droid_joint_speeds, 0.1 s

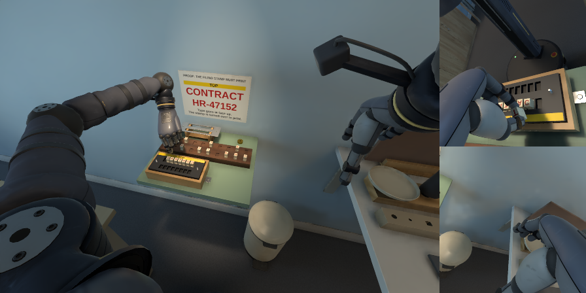R joints 117 27 -80 120 -95 99 -89, 424 -38 1128, 0 0 -100, 100 0 0, 96, tips 15 -12 123, 21 106 124, 4 106 125, -13 107 122, -28 104 102. L joints 79 69 -82 75 116 -110 -127, 431 449 900, 1 -1 -100, 74 67 0, 2, tips 15 -34 125, 15 -59 126, 7 -44 67, -10 -41 60, -21 -41 54. Torso joints 636. Camera 121 43 1352, 62 38 -69, 52 -85 0

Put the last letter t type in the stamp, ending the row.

[-0.02, 0.00, -0.02, 0.02, -0.02, -0.01, 0.02, 0.00, 0.000, 0.000, 0.000, 0.000, 0.000, 0.000, 0.000, 0.000, 0.000, 0.000, 0.000, 0.000, 0.000, 0.000, 0.000, 0.35, 0.10, -0.61, 0.42, -0.36, -0.19, -1.12, 1.00, 0.000, 0.000, 0.000, 0.000, 0.000, 0.000, 0.000, 0.000, 0.000, 0.000, 0.000, 0.000, 0.000, 0.000, 0.000, 0.013]
